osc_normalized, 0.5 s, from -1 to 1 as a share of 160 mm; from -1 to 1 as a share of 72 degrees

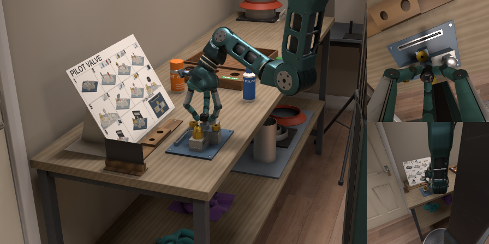R 369 -146 942, 0 0 -100, -89 -46 0, 27, tips 0 -22 151, 17 10 151, -21 12 151. Base. Camera 125 1449 1636, 17 -90 -40, -98 -18 -3

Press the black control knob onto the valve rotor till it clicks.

[0.036, 0.033, 0.123, 0.000, -0.010, 0.017, 0.53, 0.000, -0.035, 0.005, 0.045, 0.030, 0.001, -0.020, 0.013, 0.006, 0.000, 0.000, 0.000]
